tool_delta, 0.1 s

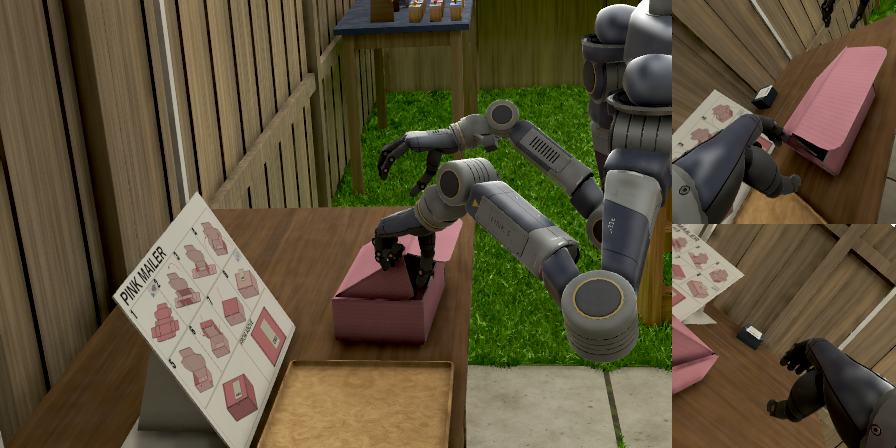R 83 651 1926, -57 82 -3, -82 -57 -6, 56, tips 15 11 125, 21 82 126, 4 82 125, -13 83 122, -28 84 109. L 66 666 1520, -12 99 13, 68 17 -71, 53, tips 15 -12 125, 23 -80 125, 6 -80 125, -10 -41 66, -21 -39 59. Base. Camera 1595, -2 36 93, 100 7 0

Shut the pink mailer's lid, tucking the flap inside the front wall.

R500499500500500500499t500500500i500500500m500500500r500500500l500500500 L501500501500500500501t500500500i500500500m500500500r500500500l500500500 B500500500
